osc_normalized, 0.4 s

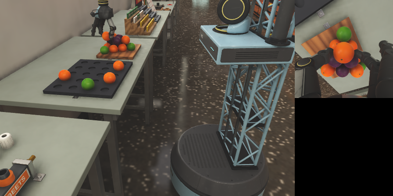R 710 -355 952, 1 0 -100, 77 -64 0, 51, tips 0 -39 176, 30 99 175, 0 36 178, -30 99 175. Camera 448 1068 1318, 1 -86 -51, -100 0 -2

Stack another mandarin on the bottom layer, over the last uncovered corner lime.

[-0.017, -0.022, -0.182, 0.000, 0.000, 0.000, 0.52, 0.000, 0.000, 0.000, 0.000, 0.000, 0.000, 0.000, 0.000, 0.000, 0.000, 0.000, 0.000]
